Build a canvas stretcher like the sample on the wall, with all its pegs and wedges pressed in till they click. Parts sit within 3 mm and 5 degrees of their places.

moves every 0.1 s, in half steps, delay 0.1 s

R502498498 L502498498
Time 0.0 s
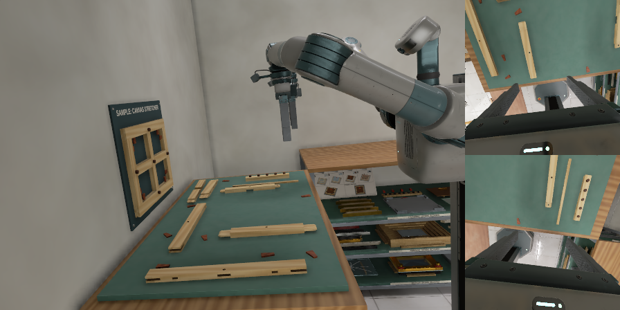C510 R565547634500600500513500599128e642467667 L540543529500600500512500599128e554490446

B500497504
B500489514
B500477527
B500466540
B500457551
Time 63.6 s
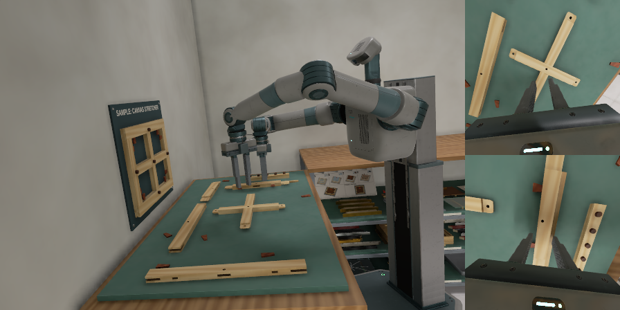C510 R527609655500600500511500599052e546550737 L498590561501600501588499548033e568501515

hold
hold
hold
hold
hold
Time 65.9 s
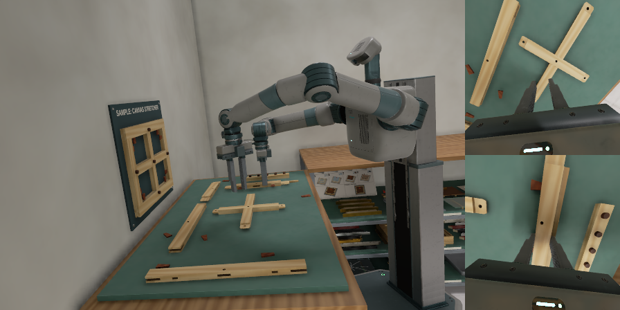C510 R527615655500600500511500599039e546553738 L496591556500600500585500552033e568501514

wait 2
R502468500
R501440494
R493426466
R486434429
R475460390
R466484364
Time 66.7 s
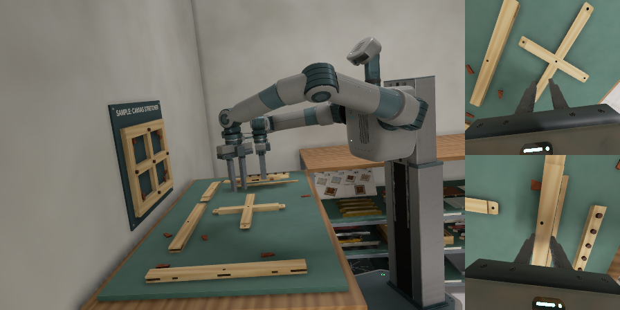C510 R526606651500600500511500599039e543549733 L496591556500600500585500552033e568501514

R469506372 L502500498
R477518396
R487522437
R495522470
R499516490e497504488
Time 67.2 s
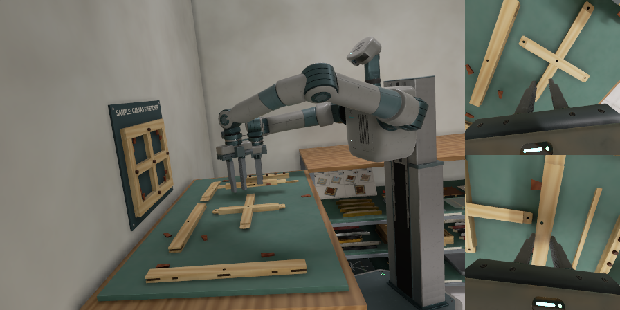C510 R520606628500600501511499599039e533550711 L496591555500600500585500552033e568501514

R502512498
hold
hold
hold
hold
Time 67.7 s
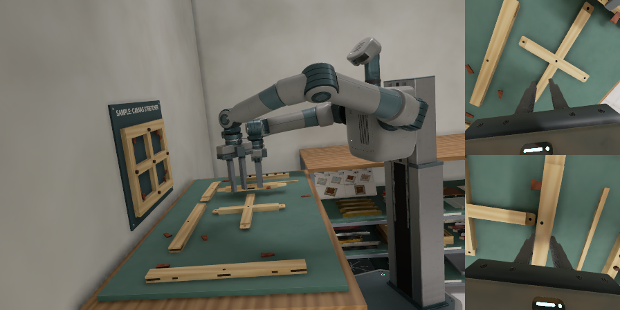C510 R519609627500600500511500599039e533551710 L496591556500600500585500552033e568502514

hold
hold
R502498502
hold
hold
R502496502
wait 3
R502518498
R500534498
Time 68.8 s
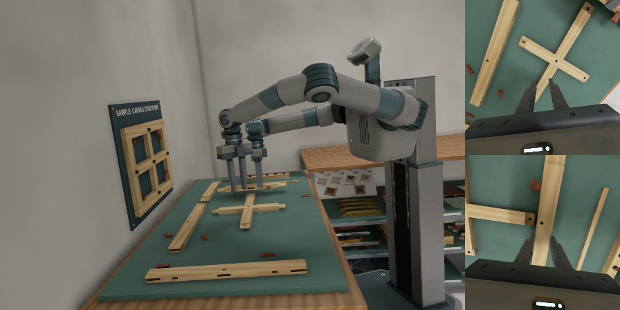C510 R519609627500600500511500599039e533551710 L496591556500600500585500552033e568502514

R502540496
R500528496
R501514490
R501504486
R500500480500498500500
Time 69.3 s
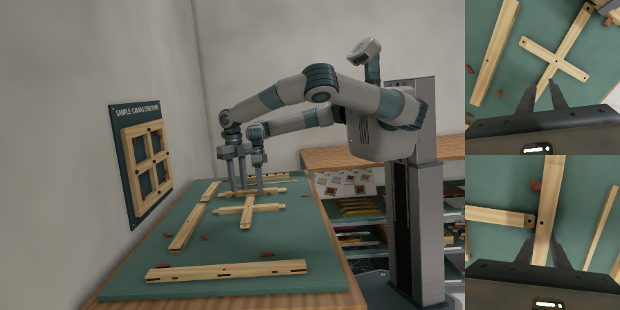C510 R519615626500600500511500599039e533554709 L496591556500600500585500552033e568502514

R500500476
R500500472
R499500470
R499500468
R499500470
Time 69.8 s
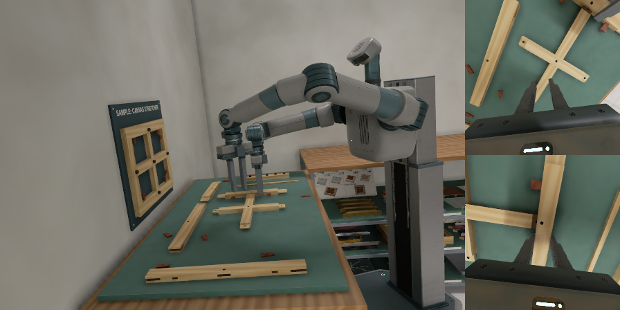C510 R518615620500600500510500599039e531555703 L496591556500600500585500552033e568502514

R500498480
hold
hold
hold
R502500500500500500513
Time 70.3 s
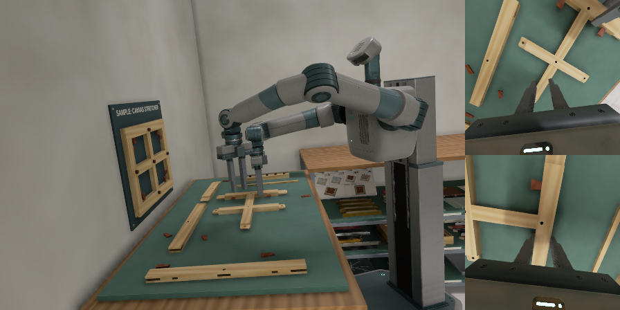C510 R518615618500600500510500599039e531555701 L496591556500600500585500552033e568502514

hold
hold
R500498500
hold
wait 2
R502468500
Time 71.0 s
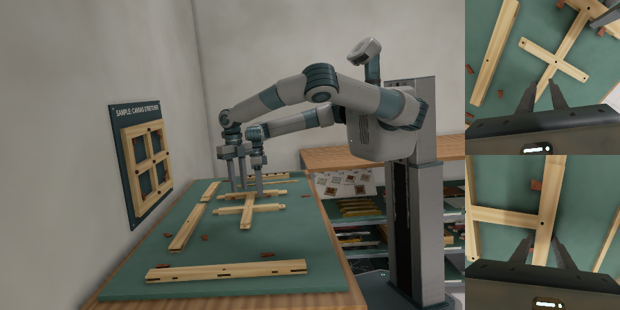C510 R518615618501600500510500599052e531555701 L496591556500600500585500552033e568502514

R498440502500498502500
R473426512500480502500
R444434527500456500500
R409446542500432500500
R388454552500416500500
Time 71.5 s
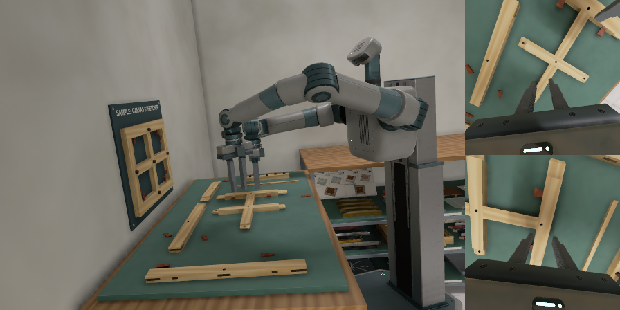C510 R514606619500600500501500600052e530549702 L496591556500600500585500552033e568502514

R376468555500408500500
R376478555500404500500e498472498
R376492555500404502500
R376498557500404502500
R376510557500406504500
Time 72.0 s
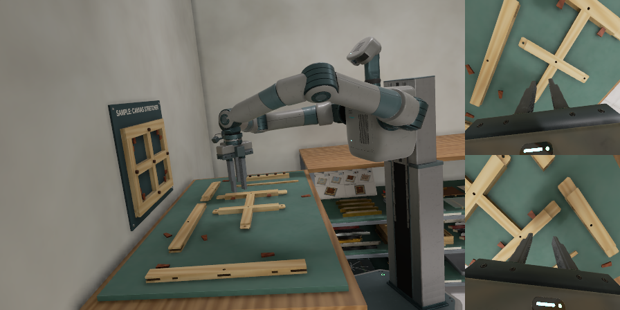C510 R487600631501600500435501576052e530542703 L496591556500600500585500552033e568501514

R378522557500408502500
R384532552500412504500
R399536545500424504500
R423534535500440504500
R454530522500464504500
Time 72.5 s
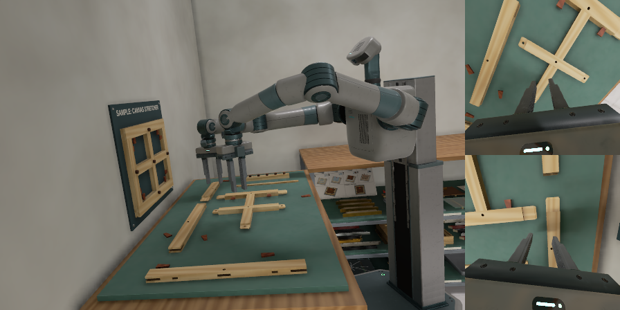C510 R464604641501600500404502529052e529543697 L496591556500600500585500552033e568501514

R481524510502482504500
R496516502
R502508500
R502504498
R502502500500500500500
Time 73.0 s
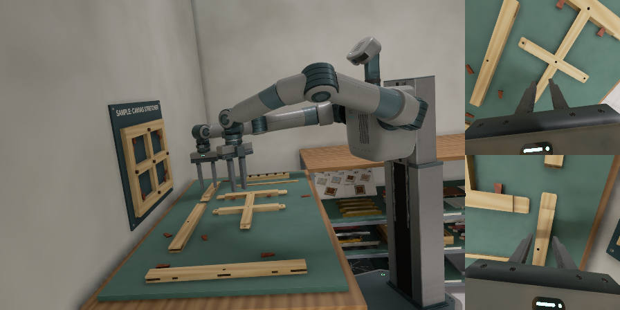C510 R458609644500600500401500513052e528545693 L496591556500600500585500552033e568501514

hold
hold
hold
R502514500
R502528500
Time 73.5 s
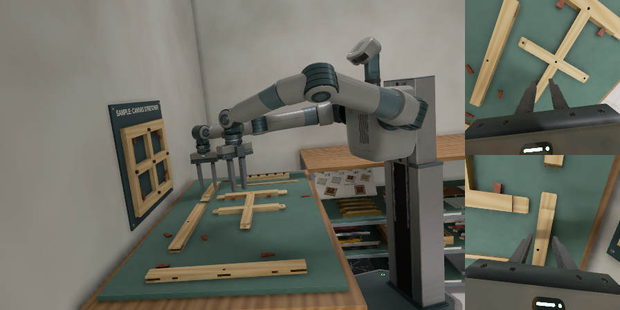C510 R458610644500600500401500513052e528545693 L496591556500600500585500552033e568501514

R502534500
R502528500
hold
hold
hold
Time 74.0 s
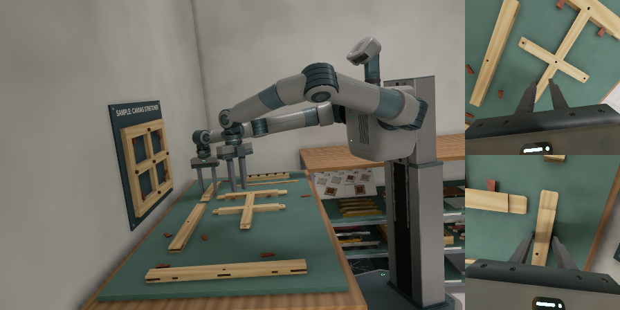C510 R458615644500600500401500513052e528548692 L496591556500600500585500552033e568501514

R502498500500500500460
R502498502500500500460
R502498500500500500460
hold
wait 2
R504468500e500478496
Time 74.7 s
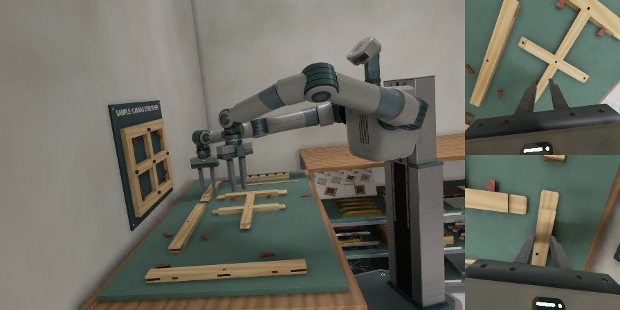C510 R458615644501600500401500513039e528548692 L496591556500600500585500552033e568501514

R508440501500506502500
R531426509500528502500
R562436517500554500500
R588454525500578498500
R603468527498592498500
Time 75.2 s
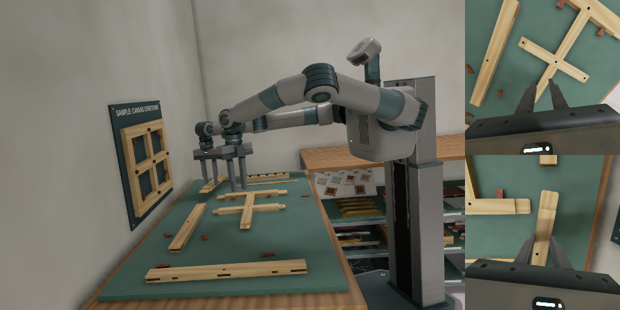C510 R464605645499600501405499531039e529543698 L496591556500600500585500552033e568501514

R611480531500600498500e528510590
R615490530500604498500e529508586
R619496530500606496500
R623506530500608496500
R623514530500610498500
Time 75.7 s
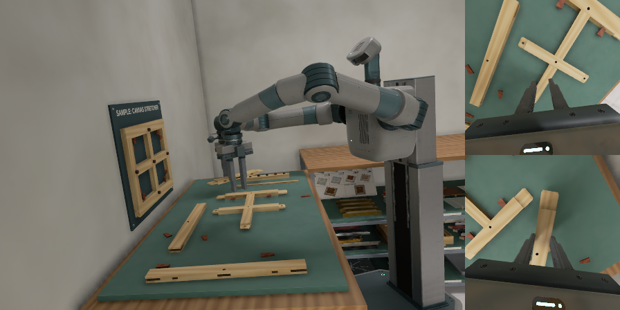C510 R488602652499600500457499590039e537544722 L496591556500600500585500552033e568501514

R611520529500600498500
R592524524500584498500
R561524515500556498500
R535524507500530498500e509514513
R514518501e502504504
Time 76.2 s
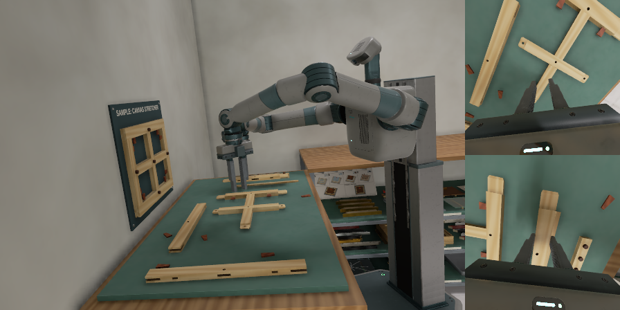C510 R505607656499600500509500600039e542549732 L496591556500600500585500552033e568501514

R506512499e500502500
R504506500
hold
hold
hold
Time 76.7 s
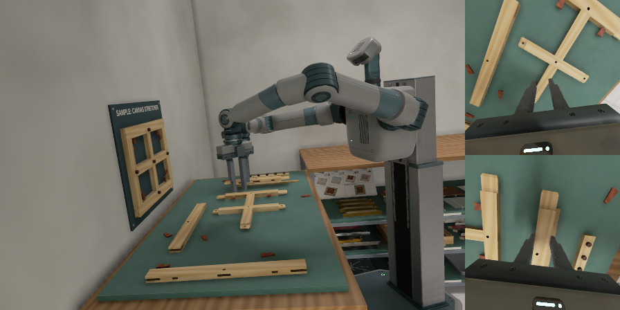C510 R506609657500600500511500599039e543549733 L496591556500600500585500552033e568502514

R502516500
R500532502
R502536502
R502528504
R503514506
R503506508
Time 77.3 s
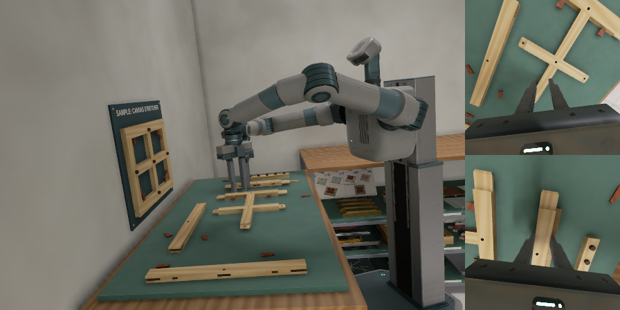C510 R506614657500600500511500599039e543552733 L496591556500600500585500552033e568502514

hold
R502498504500498500500
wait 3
R502498500500500500500
hold
hold
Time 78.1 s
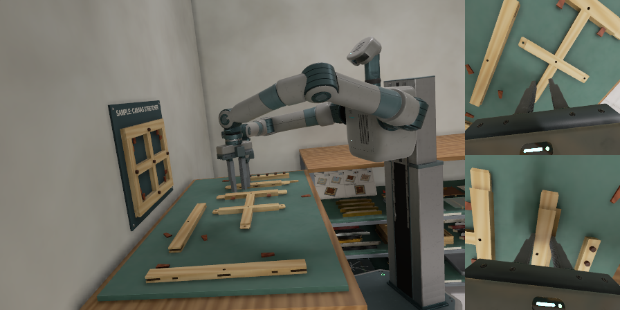C510 R506615658500600499510501599039e544552734 L496591556500600500585500552033e568502514

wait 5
R502498500500500500513
hold
hold
hold
hold
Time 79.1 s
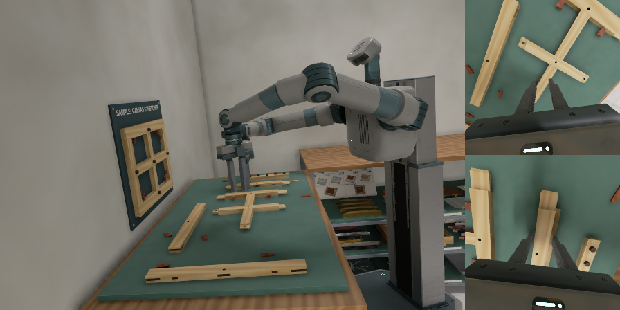C510 R506615658500600499510501599052e544552734 L496591556500600500585500552033e568502514

hold
hold
R504498496502500500500
hold
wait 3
R502466502
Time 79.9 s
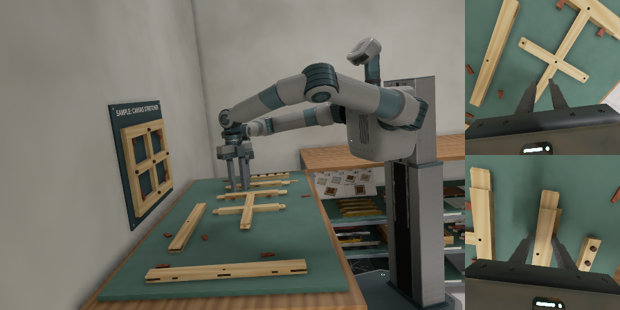C510 R506615657500600500510500599052e543552733 L496591556500600500585500552033e568502514

R503440508500500500474
R505430530
R511440555
R513456585
R517468605
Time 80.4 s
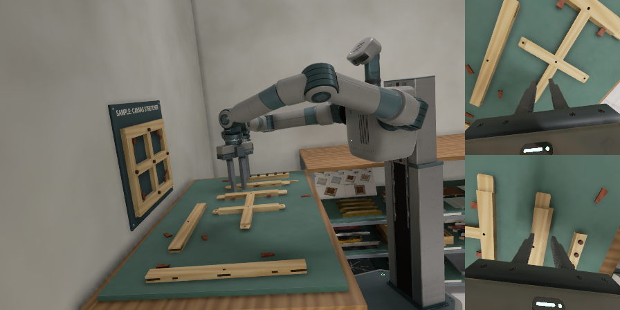C510 R507604665500600500510500599026e547547739 L496591556500600500585500552033e568502514

R518484617500502500500
R518500617
R517514601
R513520579e551498552
R508522547
